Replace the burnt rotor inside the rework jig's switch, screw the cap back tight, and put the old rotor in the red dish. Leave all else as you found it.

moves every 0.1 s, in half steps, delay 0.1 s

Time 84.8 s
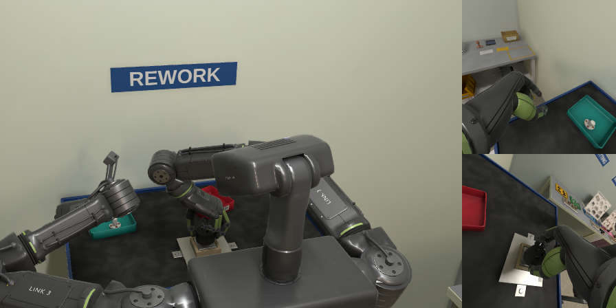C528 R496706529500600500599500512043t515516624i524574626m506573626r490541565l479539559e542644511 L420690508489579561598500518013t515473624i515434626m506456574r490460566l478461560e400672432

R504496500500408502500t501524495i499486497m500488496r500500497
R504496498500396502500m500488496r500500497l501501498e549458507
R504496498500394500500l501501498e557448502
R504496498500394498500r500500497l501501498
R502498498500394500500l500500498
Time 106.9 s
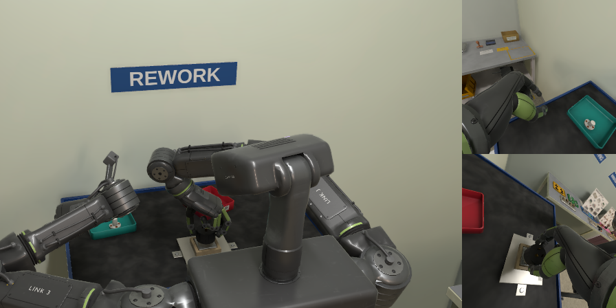C528 R495705529500600501600499504048t515515625i524578626m506578625r490540566l479539559e541645511 L420690507489579561598500518013t515473624i515434626m506456574r490460566l478461560e400671431

hold
R504498500500496502500i500497500m500497500
R504498498500494502500i500495500m500495500
R502498498500496500500i500495500m500495500
Ri500494500m500495500
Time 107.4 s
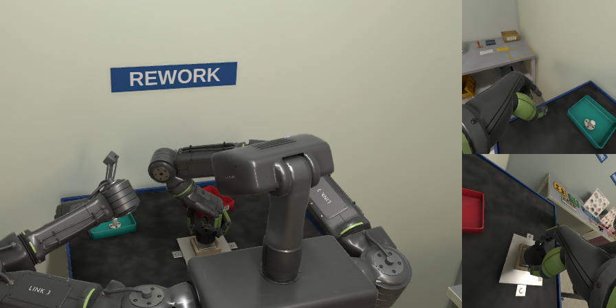C528 R496705529500600501600500506045t515514625i524575626m506574625r490540566l479539559e542644511 L420690508489579561598500518013t515473624i515434626m506456574r490460566l478461560e400671432

Ri500499500m500495500
R504498500500496500500t500509499i500496499m500497499l500500499
R502496500500484500500t501518497i499492498m500494498r500500497l500500498
R502494498500466500500t501526494i499489497m499491496l501500497e513502507
R504494498498438500500t501524495i499489497m499490496r500500497e528510519
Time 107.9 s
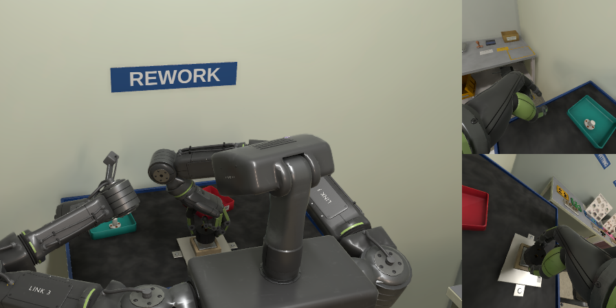C528 R496705529500600500598500519041t516517624i524573625m506573625r490540564l479539558e543644512 L420690508489579561598500518013t515473624i515434626m506456574r490460566l478461560e400672431

R504494500498412500500t501524495i499486497m500488496r500500497l501501497
R504494500500402502500r500500497e547456505
R504496498500400500500l500500498e552446500
R504496498500400500500r500500497l500500498
R504498498500400500500
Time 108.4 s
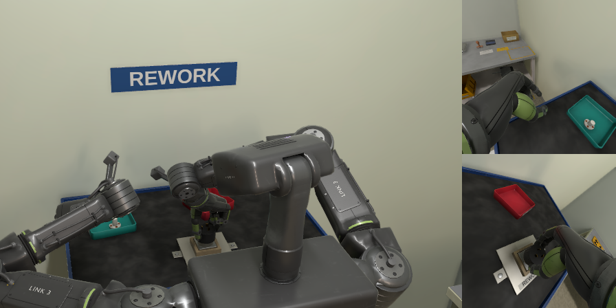C528 R496705530500600500554500584040t516517624i524573625m507572625r490540560l479539554e553638514 L420690507489579561598500518013t515473624i515434626m506456574r490460566l478461560e400671431

R502498498498400500500
R502496498498398500500r500501498l500501498
R504498496498398500500
R504498496498400500500
R503498494498402500500r499501499l500501499e583532509
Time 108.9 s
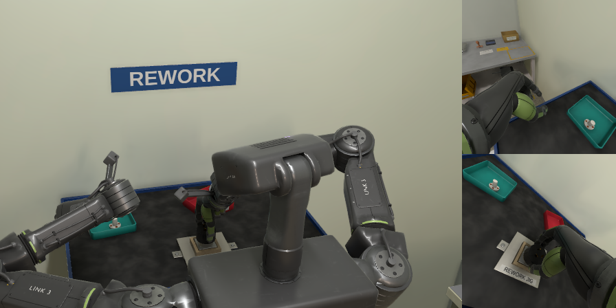C528 R496705530500600500461500592040t516517624i525573625m507572625r490541557l479540552e577639520 L420690508489579561598500518013t515473624i515434626m506456574r490460566l478461560e400671431

R503498494498404500500
R504498496498412500500
R504498496496420500500i498486497r500502499l500501500
R504498496496424498500
R504498496498426498500
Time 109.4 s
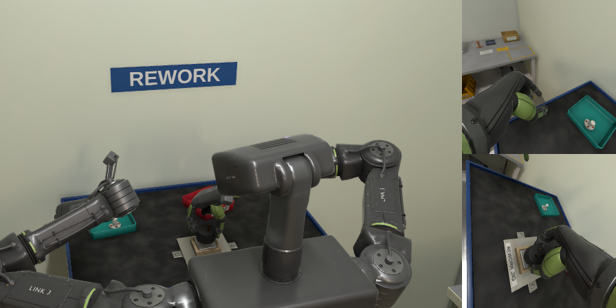C528 R495704530500600501405499532040t515517624i524573625m507573625r490543556l478542551e594648522 L420690508489579561598500518013t515473624i515434626m506456574r490460566l478461560e400672431

R504498498498426498500
R504498500496422498500
R504500500496414498500
R504500500498406500500
R504500500500402500500
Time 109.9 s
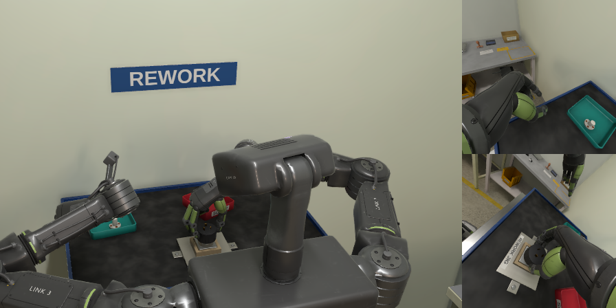C528 R496704530500600500413500450040t515517624i524573625m507573625r490543556l478542551e586663525 L420690508489579561598500518013t515473624i515434626m506456574r490460566l478461560e400672431

R504498498500400500500e406514502
R504498498500398500500
R504496498500400500500t504524495
R504498500500410500500e405492480
R504496500502424500500
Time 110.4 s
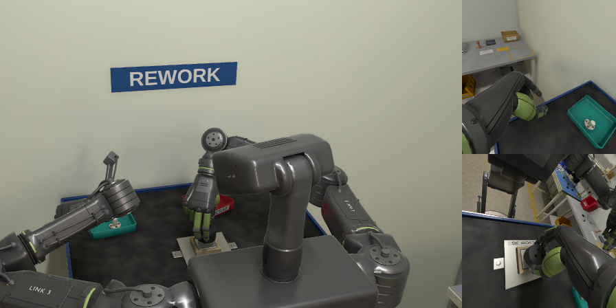C528 R496705529499600499488499401040t516517624i524573625m507572625r490543556l478542551e561665523 L420690508489579561598500518013t515473624i515434626m506456574r490460566l478461560e400672431

R504490500502442500500e440476480
R504486500500462498500e456474483
R504492500500480498500e473486489
R502498498502490500500
hold
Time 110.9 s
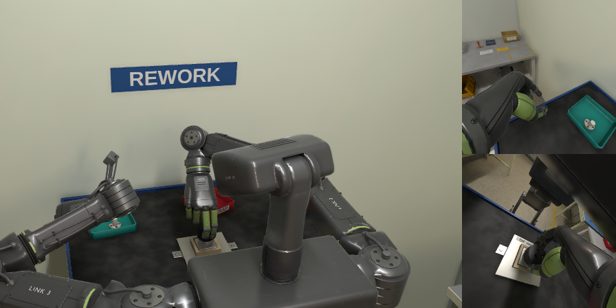C528 R496703529500600500520500402040t516517624i524573625m507572625r490543556l478542551e552661520 L420690508489579561598500518013t515473624i515434626m506456574r490460566l478461560e400671431

R504498498
R504498500500500500500
hold
hold
R504476498t501524495i498486497e497478494
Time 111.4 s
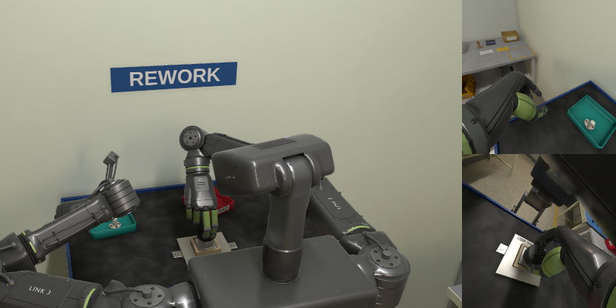C528 R496703530500600500521500402040t516517624i524573625m507572625r490543556l478542551e551660520 L420690508489579561598500518013t515473624i515434626m506456574r490460566l478461560e400671431

R508456499502500502500e503458494
R533456508508500503500e535458504
R562472519517500504500 L506496499500502500500
R584494531521500506500 L525498505496508500500
R594510536525500507500m500490498e608490516 L547500511494516503500
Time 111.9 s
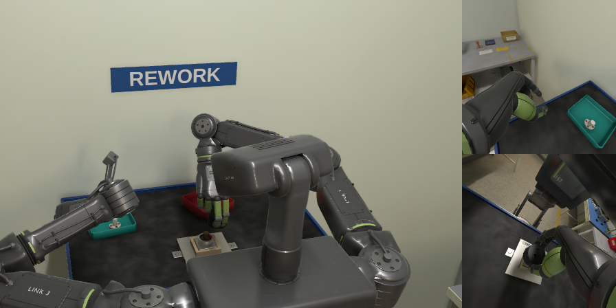C528 R504695533498600509521509403040t516517624i524573625m507571625r490543556l478542551e560652521 L420690508490579561599500516013t515473624i515434626m506456574r490460566l478461560e400671431

R598518536527500509500e612492510 L568500517492526503500e509484531
R596518536527500509500e611496500 L583502521490534503500e510470539
R596520534525500507500e606504493 L591502522490538503500e515466543
R596520534525500507500e601508487 L593502522492540501500e519474542
R594518536525500507500e599512481 L593502522494540501500e521488544
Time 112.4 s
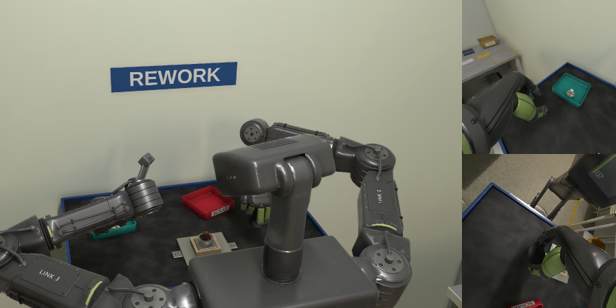C528 R533701545489593536519537409040t516517624i524573625m507571626r490543556l478542551e597651522 L444691514507584554599502484013t515473624i515434626m506456574r490460566l478461560e404665443

R590518534525500507500e592514476 L593504524494542501500e523496546
R573516526521500506500e574512476 L593504524496542498500e523502542
R552510518514500502500 L591504522498540498500e525504542
R527502509508500501500 L589504523500540498500e524506540
L589504525502540496500e528506539
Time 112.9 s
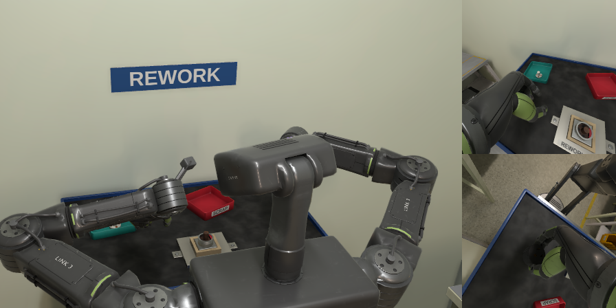C528 R550705553486585551517553417040t516517624i524573625m507571626r490543556l478542551e613654517 L468693520525586545587501450013t515473624i515434626m506456574r490460566l478461560e410665454

L589504525503540494500e524508534
L585508521506538495500e528516533
L574518518506528495500e526532533
L560530514504518496500e527538529
L539528508
